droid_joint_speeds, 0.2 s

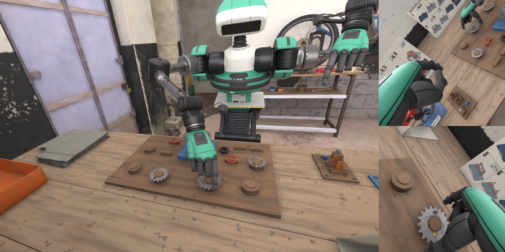R joints 104 28 -107 76 82 -40 26, 654 -55 60, 2 2 -100, 87 49 2, 62, tips 15 -6 124, 15 99 126, 7 43 74, -10 40 66, -22 39 59. L joints 102 94 -61 127 103 -79 11, 395 300 281, 0 -1 -100, -91 42 0, 0, tips 33 -78 94, 29 -110 122, 6 -40 64, -10 -38 59, -22 -37 54. Torso joints 216. Base. Camera 1054 43 421, -85 -31 -43, -29 95 -10

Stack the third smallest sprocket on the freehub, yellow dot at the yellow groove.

[-0.09, -0.03, -0.01, -0.05, -0.06, 0.07, 0.01, 0.36, 0.000, 0.000, 0.000, 0.000, 0.000, 0.000, 0.000, 0.000, 0.000, 0.000, 0.000, 0.000, 0.000, 0.000, 0.000, 0.00, 0.00, 0.00, 0.00, 0.00, 0.00, 0.00, 1.00, 0.000, 0.000, 0.000, 0.000, 0.000, 0.000, 0.000, 0.000, 0.000, 0.000, 0.000, 0.000, 0.000, 0.000, 0.000, 0.000, 0.000, 0.000, 0.00]
